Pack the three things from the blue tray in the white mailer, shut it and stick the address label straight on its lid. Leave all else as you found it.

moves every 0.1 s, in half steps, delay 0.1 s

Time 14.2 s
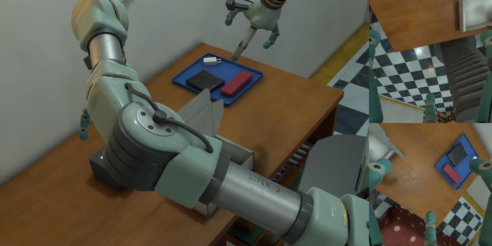C540 R523651514460586530540486591119t500432647i559534647m441534647e611612526 L456641421500600500537500593142t500582647i571459647m429459647e479592357

B503453566
B504449572
B505447574
B504449572
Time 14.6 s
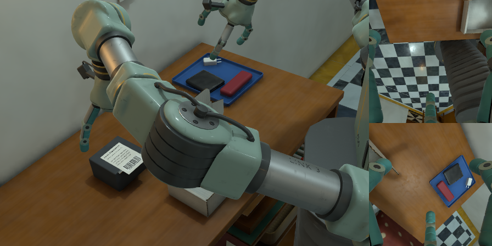C540 R506651519455587522522487597119t500432647i559534647m441534647e591612544 L457641416500600500519500598142t500582647i571459647m429459647e491592355

B504455565
B503463553
B502472539
B500484523
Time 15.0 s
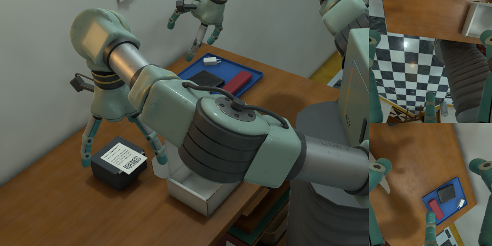C540 R488651520452587514505487599119t500432647i559534647m441534647e566611560 L458641409500600500502500600142t500582647i571459647m429459647e503593355

hold
hold
R505494493
hold
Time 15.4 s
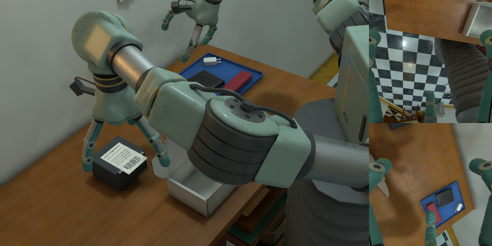C540 R486651518452587513502486599119t500432647i559534647m441534647e560611562 L459641407500600500500500600142t500582647i571459647m429459647e506592355

hold
hold
hold
hold
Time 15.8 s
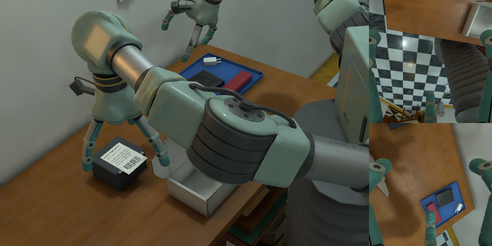C540 R486651519452587513502487599119t500432647i559534647m441534647e561612563 L459641408500600500500500600142t500582647i571459647m429459647e506592356

hold
hold
hold
hold
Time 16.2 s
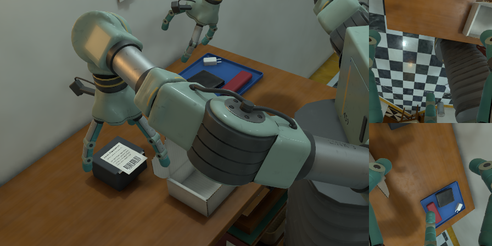C540 R486651519452587513502487599119t500432647i559534647m441534647e561612563 L459641407500600500500500600142t500582647i571459647m429459647e506592355

hold
R504524530499504496500
R506550560498508491500
R506574589497512487500
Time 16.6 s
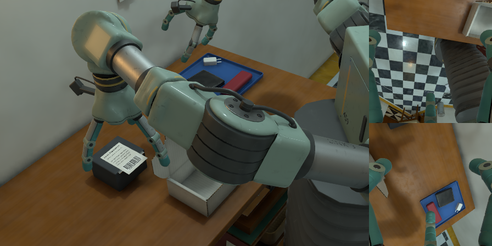C540 R486652521452587513503487599120t500432647i559534647m441534647e561612563 L459641408500600500500500600142t500582647i571459647m429459647e506592356

R507582601496512485500
R507586604494512484500
R507586604496514485500
R508586603496514485500
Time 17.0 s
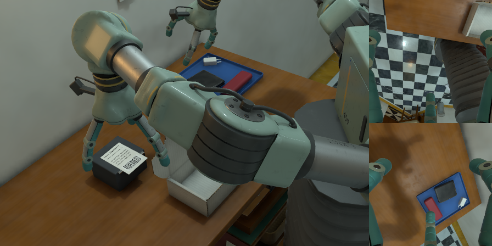C540 R486665536460591513508489599120t500432647i559534647m441534647e568621566 L459641408500600500500500600142t500582647i571459647m429459647e506592356

R508586603496514485500
R508586603496512485500
R508586606496514485500
R508586606496514485500
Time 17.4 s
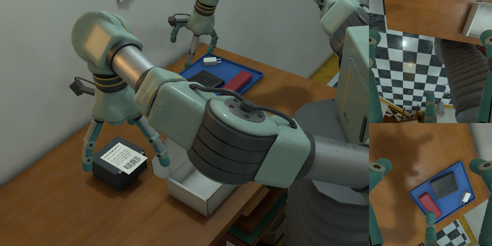C540 R487679552469594513514491599120t500432647i559534647m441534647e572628568 L459641408500600500500500600142t500582647i571459647m429459647e506592355

R508586606496514485500
R507586604496514485500
R507586604496512485500
R507584604496512485500
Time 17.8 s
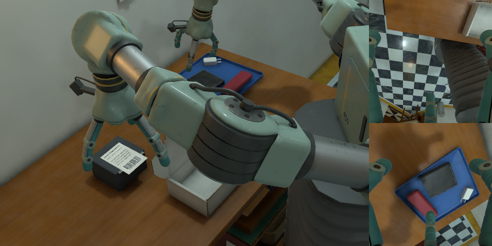C540 R488694569478597512521493598120t500432647i559534647m441534647e573630568 L459641408500600500500500600142t500582647i571459647m429459647e506592355

R508584606497512487500
R507584604498514486500
R508580600497514487500
R505556571
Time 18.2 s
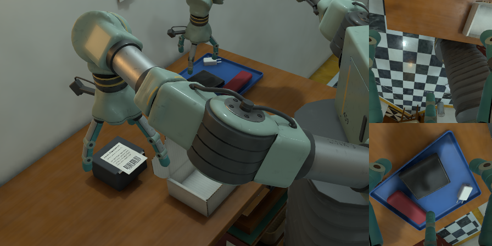C540 R489707585487599510527493596120t500432647i559534647m441534647e566631567 L459641408500600500500500600142t500582647i571459647m429459647e506592355

R503530541
R503508516502502499500
hold
R503496497
